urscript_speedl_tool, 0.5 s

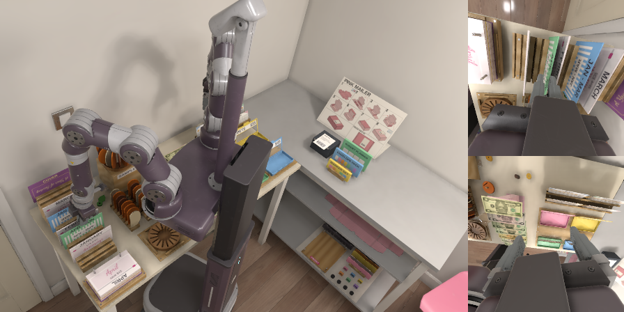R 38 1063 1367, 0 100 0, 44 0 90, 94. L -409 1247 811, -17 99 3, -69 -14 71, 12. Base. Camera 1434, 9 71 70, 99 -13 0

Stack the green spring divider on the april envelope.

speedl(in_tool([0.001, 0.000, 0.000, 0.00, 0.00, 0.00]), a=5) # right
rq_move(0) # right
speedl(in_tool([0.005, 0.032, 0.030, 0.24, -0.16, 0.00]), a=5) # left
rq_move(223) # left
set_base([0.000, 0.000, 0.000])
